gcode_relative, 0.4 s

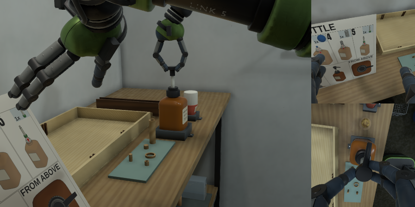R 549 -461 1013, -4 1 -100, -99 -14 4, 19, tips 0 -19 144, 12 16 146, -12 18 146. L 592 145 1076, 62 -23 -75, -38 -93 -3, 126, tips 0 75 145, 12 -74 147, -12 -74 147. Base. Camera 313 616 1188, 25 -93 -26, -97 -26 -3

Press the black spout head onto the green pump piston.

T1 G91 G1 X0.1 Y-0.3 Z-4.2 A-0.2 B-0.2 C-0.1 S4.2
T1 M100 (thumb) 0.0 1.0 -1.2
T1 M100 (middle) 0.0 1.4 1.2
T2 G91 G1 X0.2 Y0.3 Z-0.1
